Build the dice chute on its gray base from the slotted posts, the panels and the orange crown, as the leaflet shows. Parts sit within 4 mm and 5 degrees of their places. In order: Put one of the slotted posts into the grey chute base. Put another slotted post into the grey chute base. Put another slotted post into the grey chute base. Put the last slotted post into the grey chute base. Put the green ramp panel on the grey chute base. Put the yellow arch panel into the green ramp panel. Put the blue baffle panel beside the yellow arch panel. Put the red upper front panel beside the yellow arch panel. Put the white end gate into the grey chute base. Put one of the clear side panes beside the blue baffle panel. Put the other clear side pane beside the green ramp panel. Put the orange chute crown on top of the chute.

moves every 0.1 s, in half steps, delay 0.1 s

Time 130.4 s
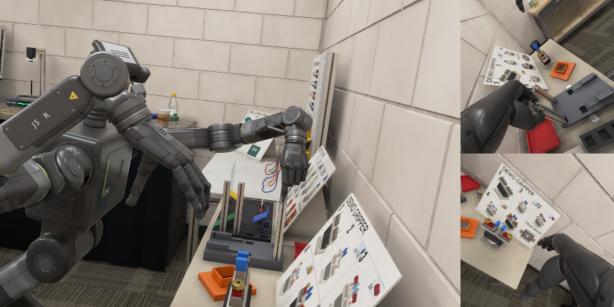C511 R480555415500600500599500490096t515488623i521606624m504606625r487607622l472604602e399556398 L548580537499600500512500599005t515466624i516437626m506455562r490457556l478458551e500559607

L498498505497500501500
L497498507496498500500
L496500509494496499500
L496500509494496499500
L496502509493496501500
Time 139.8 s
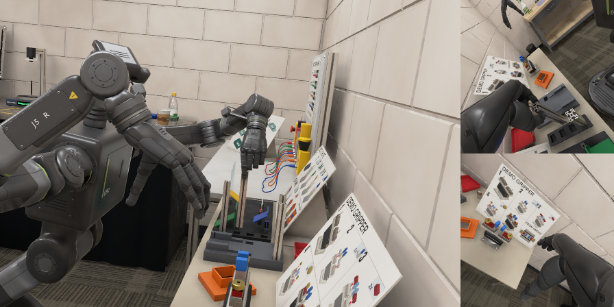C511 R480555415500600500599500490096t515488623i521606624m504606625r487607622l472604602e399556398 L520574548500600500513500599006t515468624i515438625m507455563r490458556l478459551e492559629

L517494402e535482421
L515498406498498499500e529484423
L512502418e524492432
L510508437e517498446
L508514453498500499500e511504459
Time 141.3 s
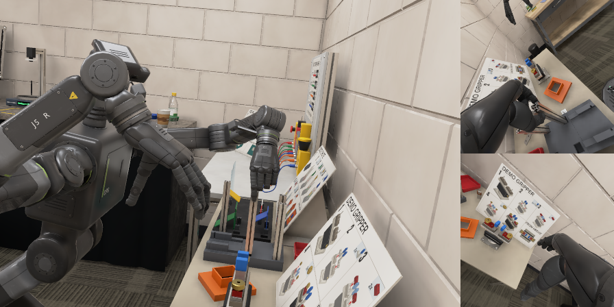C511 R480555415500600500599500490096t515488623i521606624m504606625r487607622l472604602e399556398 L526580519500600499512501599006t515468624i515438625m507455563r490458556l478459551e499559608

L497502507496500500500
L497502507496500500500
L499502508496500500500
L498502505
L498504505497500501500
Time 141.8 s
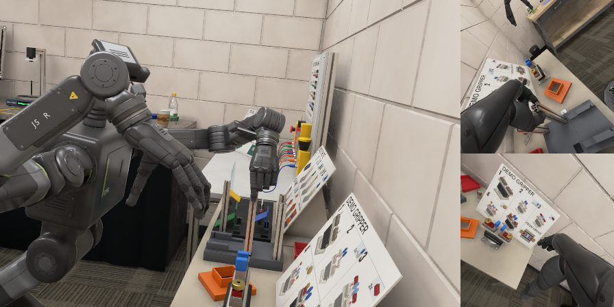C511 R480555415500600500599500490096t515488623i521606624m504606625r487607622l472604602e399556398 L526581520499600496512504599006t515468624i515438625m507455563r490458556l478459551e499561611

L497504503
L498506504
L498508504
L498510504
L497508501
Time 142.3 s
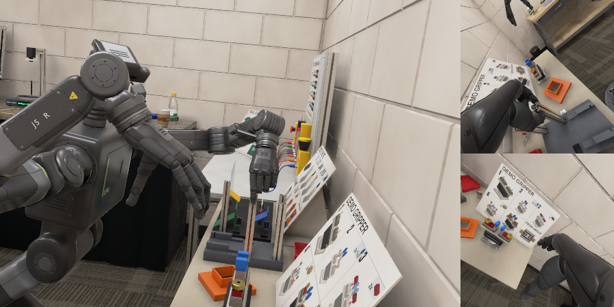C511 R480555415500600500599500490096t515488623i521606624m504606625r487607622l472604602e400556398 L525583521499600496512505599006t515468624i515438625m507455563r490458556l478459551e499562611

L497508501
L497508501
L498508504
L498508504
L498508504
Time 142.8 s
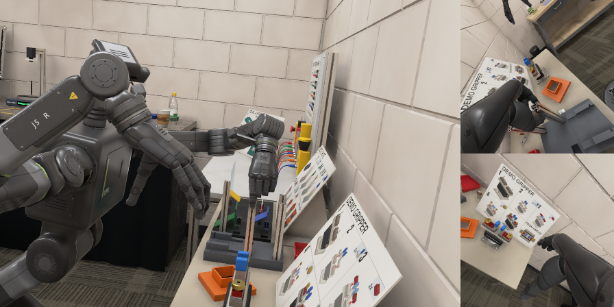C511 R480555415500600500599500490096t515488623i521606624m504606625r487607622l472604602e400556398 L525586521499600496512504599006t515468624i515438625m507455563r490458556l478459551e499564612

L499508502
L499506502
hold
hold
L499498502
hold
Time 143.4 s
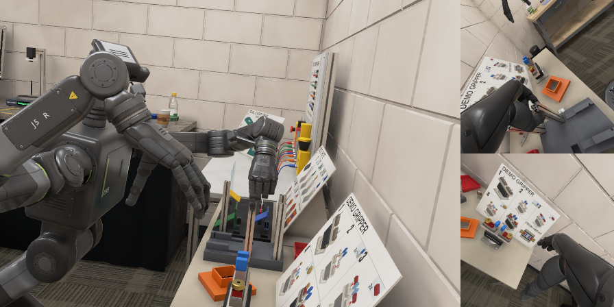C511 R480555415500600500599500490096t515488623i521606624m504606625r487607622l472604602e400556398 L525587521499600495512505599006t515468624i515438625m507455563r490458556l478459551e499564612

hold
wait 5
Lt500493498i501508497r500499500
L497500503t500498500i500502500r500499500
L497502503t500501500i500499500r500501500
Lt500501500i500499500r500501500
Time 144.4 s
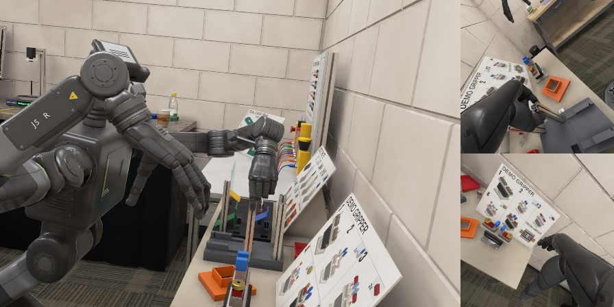C511 R480555415500600500599500490096t515488623i521606624m504606625r487607622l472604602e399556398 L525587521499600496512505599008t515469624i515437626m507455563r490458556l478459551e499564612

Lt500502500i500498500
Lt500502500i500498500
Lt500506500i500494500m500500502r500500502l500501501
Lt500507500i500493500m500501505r500501504l500501503
Li500495500m500500506l500501503
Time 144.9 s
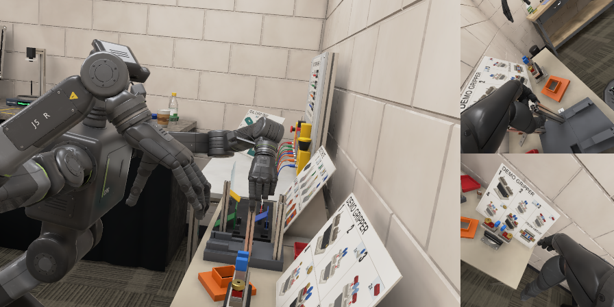C511 R480555415500600500599500490096t515488623i521606624m504606625r487607622l472604602e399556398 L525588521499600496512504599017t515475624i515431626m507455565r490459558l478460552e499565612

Lm499500506r500501506l501501506
Lm499500506
Lm500501504r500500504
Lm500501503l500500502
Lr500500502
L499494502
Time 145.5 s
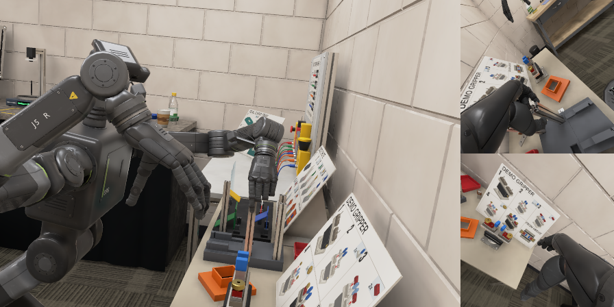C511 R480555415500600500599500490096t515488623i521606624m504606625r487607622l472604602e399556398 L525588521499600496512504599020t515477624i515429626m506457573r490460566l479461559e499565612

L499482502m500500501
L497468503
L496450505
L494442513
L486452531
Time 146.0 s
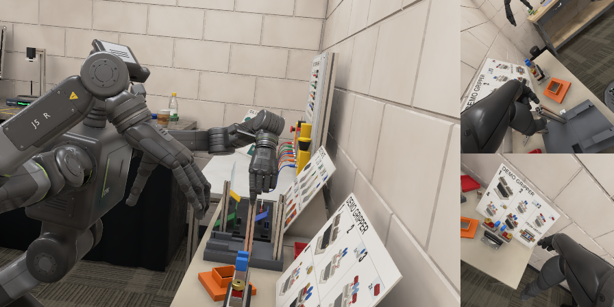C511 R480555415500600500599500490096t515488623i521606624m504606625r487607622l472604602e399556398 L525580521499600496512504599020t515477624i515429626m506457574r490460566l479461559e499561611

L475470552
L463484580503500499500e476496570
L457488599e464496587
L450490609504500500500
L450490609
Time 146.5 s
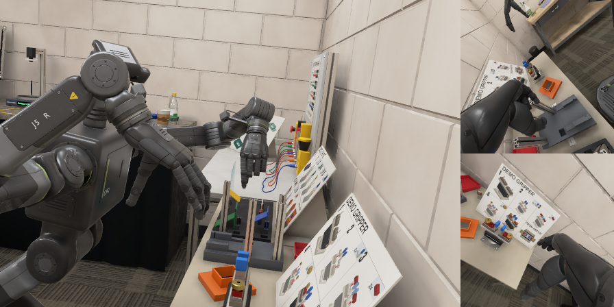C511 R480555415500600500599500490096t515488623i521606624m504606625r487607622l472604602e400556398 L517575540500600497512503599020t515477624i515429626m506457574r490460566l479461559e492560628

L453492602504500500500
L458496591
L467508571
L476520550502502501500
L489526526
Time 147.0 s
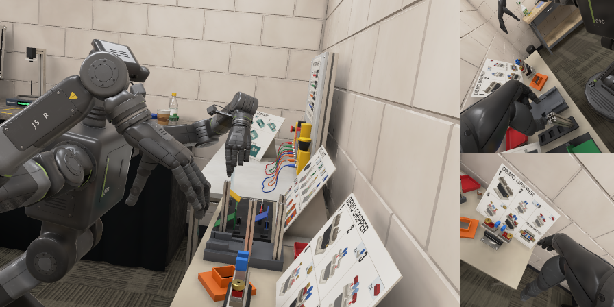C511 R480555415500600500599500490096t515488623i521606624m504606625r487607622l472604602e400557398 L507577561501600499512501599020t515477624i515429626m506457574r490460566l479461559e481563644

L497522512
L501514503
hold
L499500502
hold
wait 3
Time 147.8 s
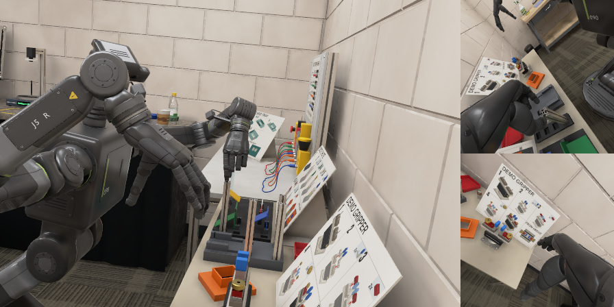C511 R480555415500600500599500490096t515488623i521606624m504606625r487607622l472604602e400557398 L507579561500600499512501599020t515477624i515429626m506457574r490460566l479461559e480564646

L499500502
hold
hold
L501498503
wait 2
L497508501
L497518501t500498500i500503500
L499530502502500501500t500497500i500504499
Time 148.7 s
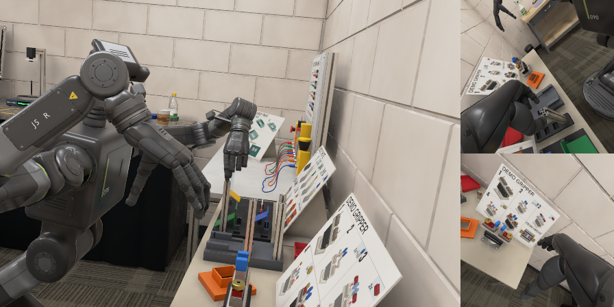C511 R480555415500600500599500490096t515488623i521606624m504606625r487607622l472604602e400557398 L508580561500600499512501599020t515477624i515429626m506457574r490460566l479461559e480565646

L499536502t500499500i499502500e492508509
L499532502t500498500i500503500e492506509
L499522502t501494499i501507499m500500498r500500498l500500498e495506507
L499510502t500500501i500500499m500499500r499500500l500500501
Lt500502500i500498500m500500501l500500501
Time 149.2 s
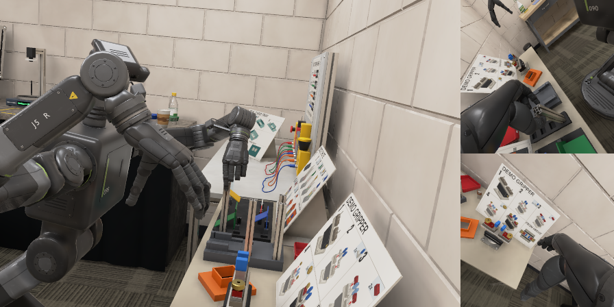C511 R480555415500600500599500490096t515488623i521606624m504606625r487607622l472604602e400556398 L508588561500600500512500599012t515472624i516435625m506457573r490460565l479461558e479567647

Li499496501r500500501
Lt500495500i500502501
Lt500495500i500504500
Lt500495500i500506500
Lt500496500i500505500
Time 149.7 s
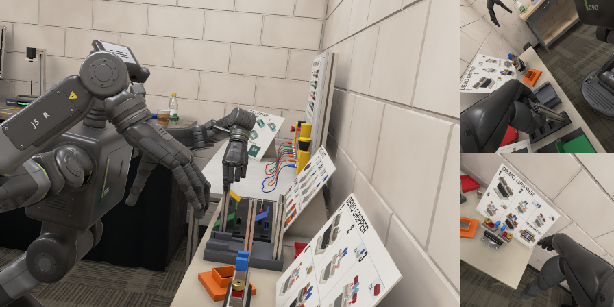C511 R480555415500600500599500490096t515488623i521606624m504606625r487607622l472604602e399556398 L508588561500600500512500599010t515471624i516435625m506457575r490460566l478461560e479567647

Lt500496500i500505500
Lt500500499i500502500
L499500502t500496498i501506498m500500499r500500499l500500499
Lt501491497i502510496m500500497r500500497l501500497
Lt501488497i502511496
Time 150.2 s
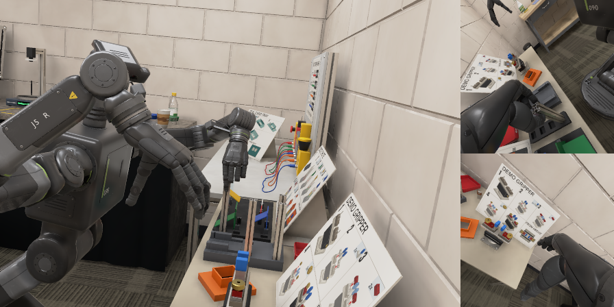C511 R480555415500600500599500490096t515488623i521606624m504606625r487607622l472604602e399556398 L508588561500600500512500599007t515470624i516439625m506457574r490460566l478461559e479567647

Li501509497m500500497r500500497l501499497
Lm500500497r500500497l501500498
Lm500500497r500500497l500500498
Lm500500497r500500497l500500498
hold
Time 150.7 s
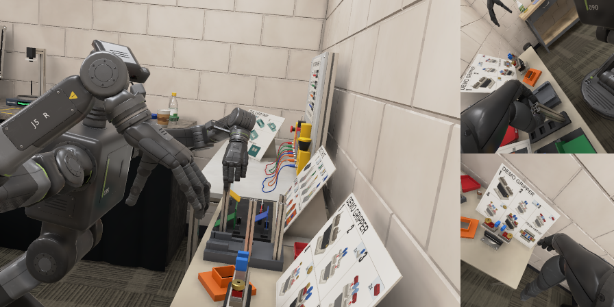C511 R480555415500600500599500490096t515488623i521606624m504606625r487607622l472604602e399556398 L508588561500600500512500599006t515469624i516439625m507456568r490460560l479460554e479567647

Lm500500497r500499497l500499498
L499498502
L499494502m500500497l500499498
L499490502m500500497r500499498l500499498
L499480502
L499470502
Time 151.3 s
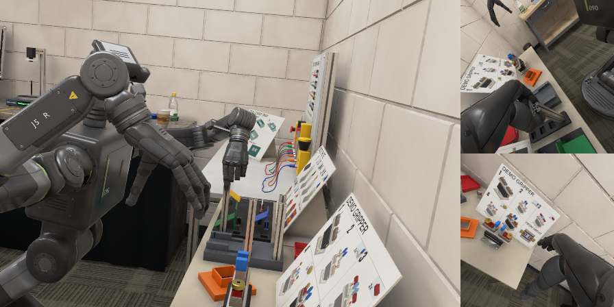C511 R480555415500600500599500490096t515488623i521606624m504606625r487607622l472604602e399556398 L508587561500600500513500599006t515469624i515439625m507456564r490459557l478459551e479567647

L503460497m500499499r499498499
L508454492
L516456483
L527462473
L540472459500498500500
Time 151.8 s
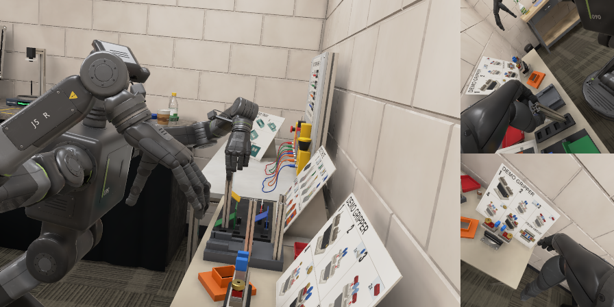C511 R480555415500600500599500490096t515488623i521606624m504606625r487607622l472604602e399556398 L510578559500600500513500599007t515469624i515439625m507455563r490457556l478458551e483562642

L549482447
L556490442
L556496442498500499500
L549506449e528492447
L539512460
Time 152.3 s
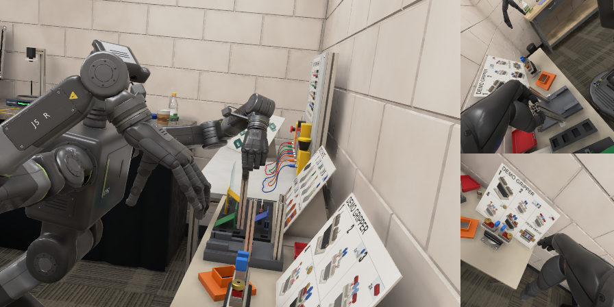C511 R480555415500600500599500490096t515488623i521606624m504606625r487607622l472604602e400556398 L524575544499600500512500599007t515469624i515439625m507455563r490457556l478458551e493560626

L527516473
L516520483
L508520492
L501516498
L497508501
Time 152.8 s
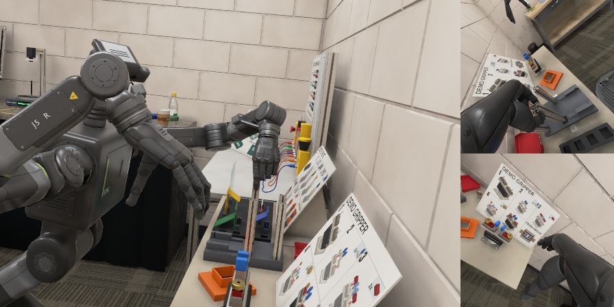C511 R480555415500600500599500490096t515488623i521606624m504606625r487607622l472604602e400556398 L528580539499600500512500599007t515469624i515439625m507455563r490457556l478458551e495561622

L498504504
hold
hold
hold
hold
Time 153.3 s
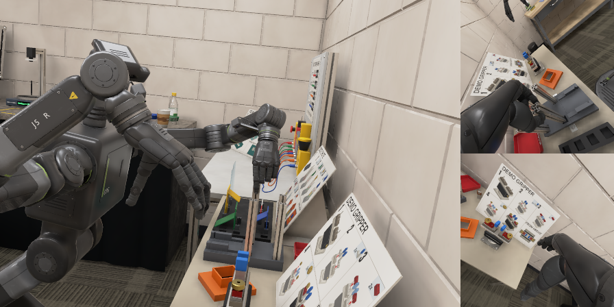C511 R480555415500600500599500490096t515488623i521606624m504606625r487607622l472604602e400556398 L528581540500600500512500599007t515469624i515439625m507455563r490457556l478458551e495562623

L497498503
L496500505
L496502505
L496502505498500499500
L496502505
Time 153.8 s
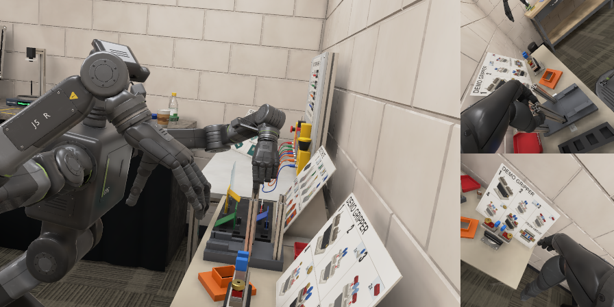C511 R480555415500600500599500490096t515488623i521606624m504606625r487607622l472604602e400556398 L528581540500600500512501599007t515469624i515439625m507455563r490457556l478458551e495563623

L498502505
L498502504
L498504504
L498508504
L498508504
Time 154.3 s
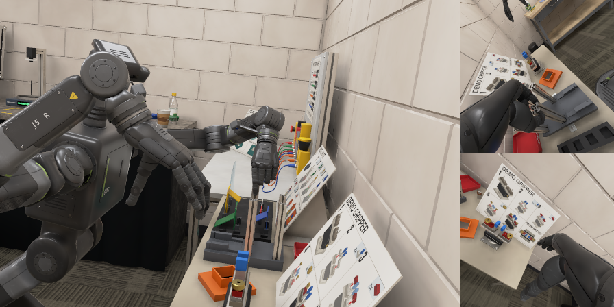C511 R480555415500600500599500490096t515488623i521606624m504606625r487607622l472604602e400556398 L528583540500600499512501599007t515469624i515439625m507455563r490457556l478458551e494564624

L499508502
L499508502
L499510502
L499508502
L497508501
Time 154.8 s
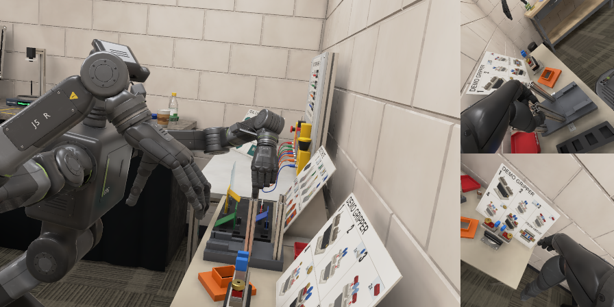C511 R480555415500600500599500490096t515488623i521606624m504606625r487607622l472604602e400556398 L528586540500600499512501599007t515469624i515439625m507455563r490457556l478458551e494565624

L497508501
L497508503
L498506504
L498504504
hold
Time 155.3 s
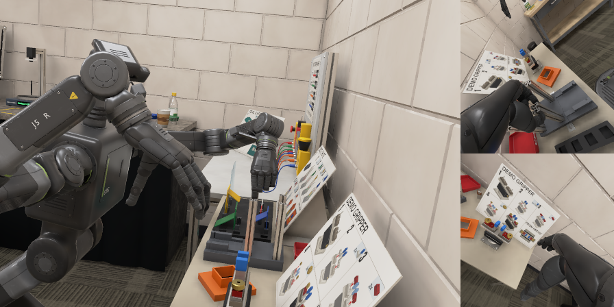C511 R480555415500600500599500490096t515488623i521606624m504606625r487607622l472604602e400556398 L528588540500600499512501599007t515469624i515439625m507455563r490457556l478458551e494566625

hold
L499502502t501495499i501505499
Lt501500500i500501500
Lt500501500i500499500
Lt500502500i500498500
Lt500502500i500498500
Lt500503500i500497500
Lt500506500i500493500m500500503r500502504l500501503
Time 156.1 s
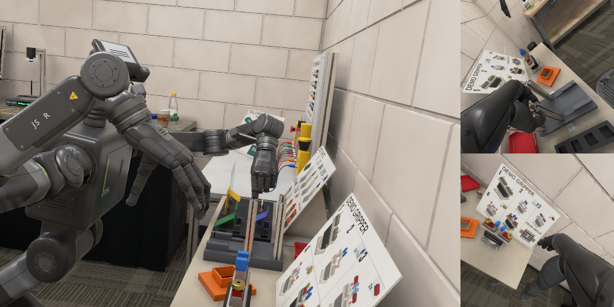C511 R480555415500600500599500490096t515488623i521606624m504606625r487607622l472604602e400556398 L528588540500600499512501599011t515471624i516436625m507455563r490457556l478458551e494567625

Lm500501504r500501504
Lm500500507r500502507l501502506
Lt500502500m500500506
Lm499500506r500500504l500500503
L497496501i500499500m499501504r500500502l500500502
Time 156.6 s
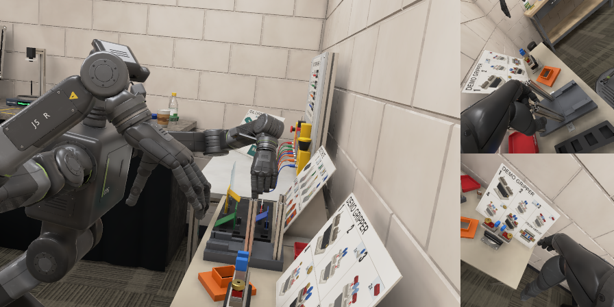C511 R480555415500600500599500490096t515488623i521606624m504606625r487607622l472604602e400556398 L528588540500600499512501599020t515477624i516429625m507456571r490459563l479461557e494567625

L497490501m500500502r500500502l500500502
L497480503m500500501
L498464504m500500501r500500501
L499448502e504468491
L499444502
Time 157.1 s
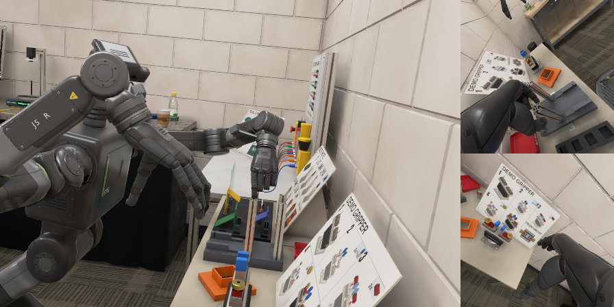C511 R480555415500600500599500490096t515488623i521606624m504606625r487607622l472604602e400556398 L528582540500600499512501599020t515478624i516428625m506457574r490459565l478461559e494563624

L497458503
L498476504
L499488502
hold
hold
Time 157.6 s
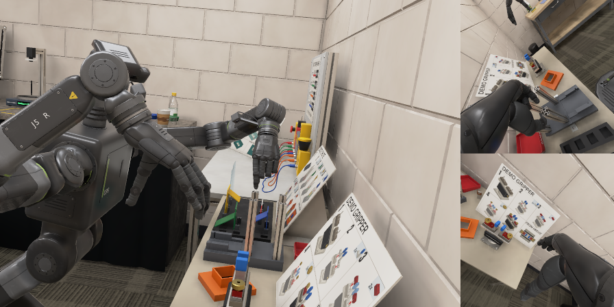C511 R480555415500600500599500490096t515488623i521606624m504606625r487607622l472604602e399556398 L528577540500600499512501599020t515478624i516428625m506457574r490459565l478461559e495560623

hold
Lt500501501i500499501m500500501
Lt500508502i501491502m500499510
Lt500520502i503480502m499487534
Lt500527499i505475499m497456547
Lt500526497i506479498m500442538
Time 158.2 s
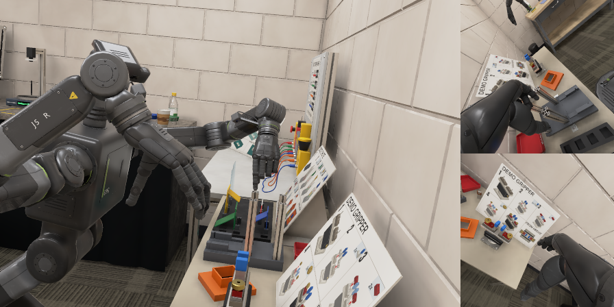C511 R480555415500600500599500490096t515488623i521606624m504606625r487607622l472604602e399556398 L528577540500600499512501599055t515496626i518409628m505443609r490459565l478461559e495560623

Li505485497m501458516
Lm502478501
Lm501490499
hold
hold
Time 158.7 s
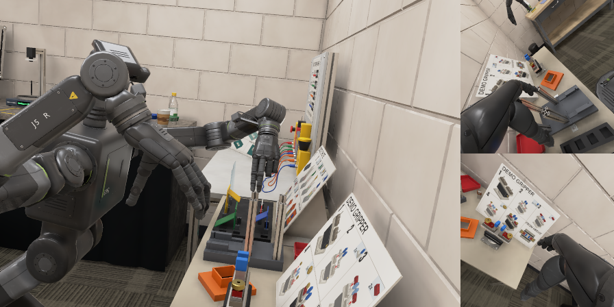C511 R480555415500600500599500490096t515488623i521606624m504606625r487607622l472604602e399556398 L528577540500600499512501599096t515512623i523396625m506395625r490459565l478461559e495560623

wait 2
L498486505500498500500t500491501i501505500m500505500
L496474509500494500500t500486501i501510500m500510500
L492470518501482498500t500485501i500510500m500512500
L491478526503470497500t500488500i500507499m500512500
L489494535504462495500t500487500i500508499m500512500
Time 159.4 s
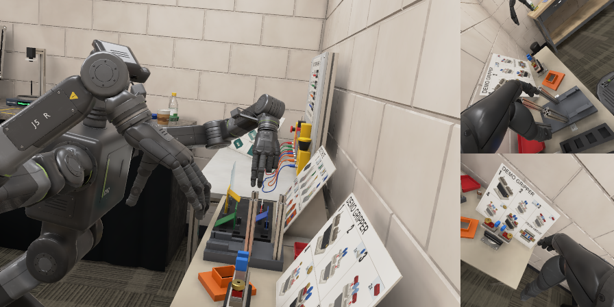C511 R480555415500600500599500490096t515488623i521606624m504606625r487607622l472604602e399556398 L527573542501600500504500600076t515497624i524407626m506405625r490459565l478461559e493557626

L488506538504460495500t500486500i500511500m500512500
L488514538502458495500t500487500i500511500m500512500e469494550
L488516536502460495500t500490500i500512500m500512500e468492547
L488518536504460495500t500491500i500512500m500512500
L488518536503460497500t500491500i500512500m500512500
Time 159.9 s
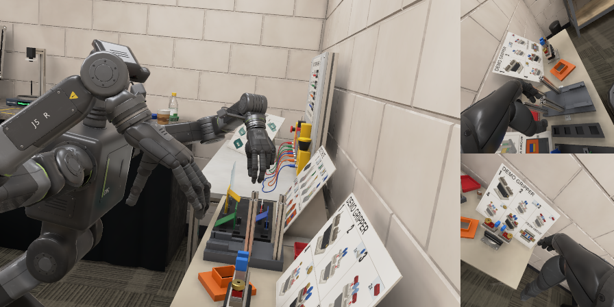C511 R480555415500600500599500490096t515488623i521606624m504606625r487607622l472604602e400556398 L525575551504600504470498595041t515479624i524423625m506424625r490459565l478461559e486556638

L488518538504458495500t500501500i500502500m500501500
L488518538504458495500t500496499i500503499m500502499l501500499
L488518538504460495500t500499500i500503500m500502500l501500500
L488518536503460497500t500496500i500505500m500504500
L488518536504460495500t500497500i500504500m500504500
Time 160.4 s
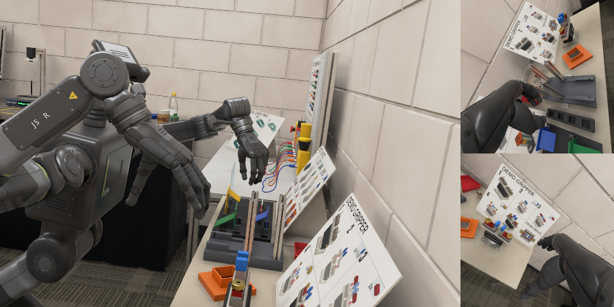C511 R480555415500600500599500490096t515488623i521606624m504606625r487607622l472604602e400556398 L523580560506599509439497579026t515473624i524432625m506432625r490459565l479461559e480556645

L488518536504458495500i500501500m500501500
L490518537504458495500t501493498i500503499m500503499r500500499l500500499
L490518537504458495500t500499500i500501500m501500500r500501501l500500501
L490520537504460495500t500497499i500502499m500502499r500501500l500500499
L488520536506460496500t500494498i499503499m500503499r500500497l500500497e492496508
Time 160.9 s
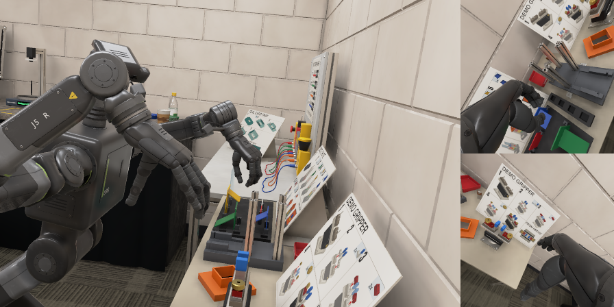C511 R480555415500600500599500490096t515488623i521606624m504606625r487607622l472604602e400556398 L520585569505599514415497553018t516468624i524436625m506435625r490460566l479461559e476556649

L488524536505460498500t500501500i500499500m500500501r500499500l500501500e494494504
L491530535504460495500t500499500i500500501m500501500r500499500l500500501
L491542535504460495500t500496500i500502500m500502500r500499498l500499498
L492552534504462495500t500504502i500499501m500499501r500500501l500500501
L492558527503472497500m500498501
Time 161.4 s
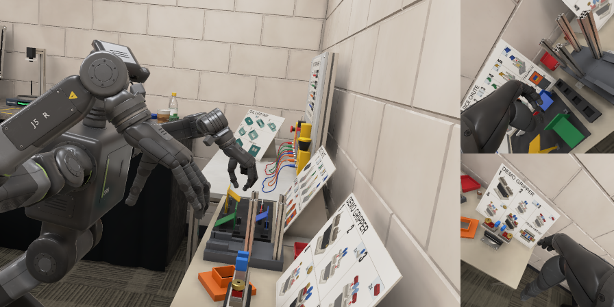C511 R480555415500600500599500490096t515488623i521606624m504606625r487607622l472604602e399556398 L518593577503598519402499521011t516464623i523438625m506438624r490459563l478460557e475557650

L494558519503480499500r500500502l500500502
L497548512r500500501
L498532504t500501500l501500500
L499516502
L499506502500500500500
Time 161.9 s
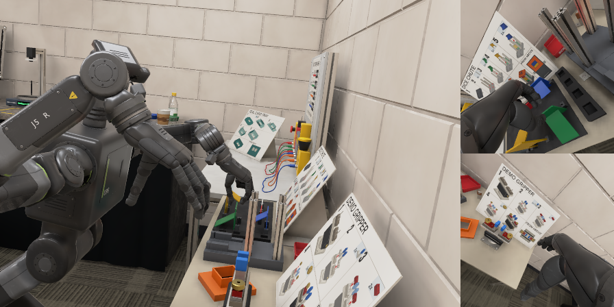C511 R480555415500600500599500490096t515488623i521606624m504606625r487607622l472604602e399556398 L517604581502598521400500509020t515470625i523436626m506436625r490459566l479461559e475562651

hold
hold
L499506502
L499512502t500496500i500504500m500503500
L500522504t500495499i500503499m500502499
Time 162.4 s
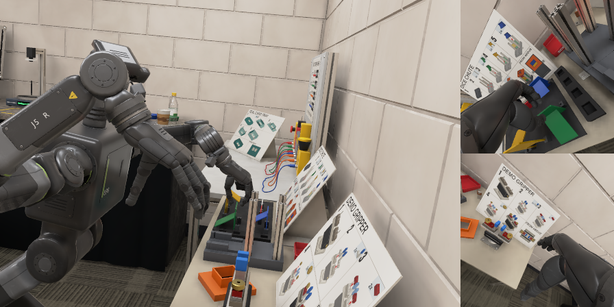C511 R480555415500600500599500490096t515488623i521606624m504606625r487607622l472604602e399556398 L517606581502598521400500509019t515470625i524436626m506436625r490459566l479461559e475563651

L500526504t500491498i500505499m500504499r500500498l500500499
L500524504t500498500i500501500m500501500r500501500l500500501
L499516502t500496499i500502500m500502500r500500499l500500499e497500501
Lt500503501i500500501m500501501r500500501l500500501
L499502502
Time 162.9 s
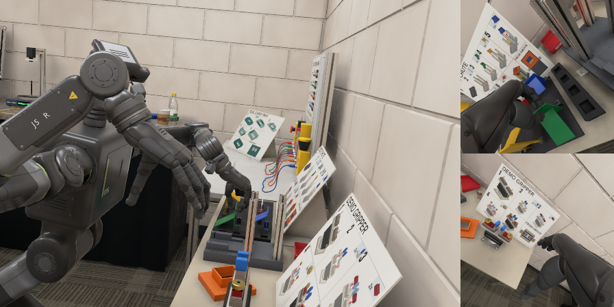C511 R480555415500600500599500490096t515488623i521606624m504606625r487607622l472604602e400557398 L517611581502598521400500509009t515464624i524440625m506440625r490460565l479461559e474564651

Li500499500
Lt500498500i500504499m500503500
Lt500495500i500506500m500506500
Lt500495500i500505500
Lt500495500i500505500m500506500
